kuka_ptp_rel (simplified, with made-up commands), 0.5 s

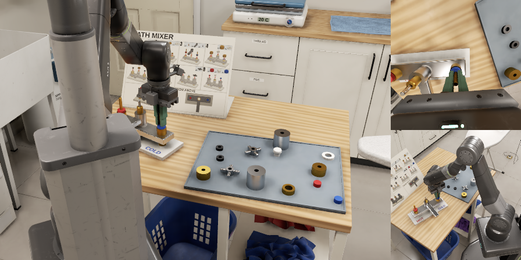R joints 33 38 93 0 49 28, 412 -310 103, 0 0 -100, -88 -48 0, 9. Torso joints 481. Base. Camera -660 67 737, 78 -36 -51, -42 -91 0

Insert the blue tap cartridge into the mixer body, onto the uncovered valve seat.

PTP_REL {A1 -0.04, A2 -0.05, A3 0.08, A4 -0.01, A5 -0.16, A6 -0.09}
GRIP(47.5)
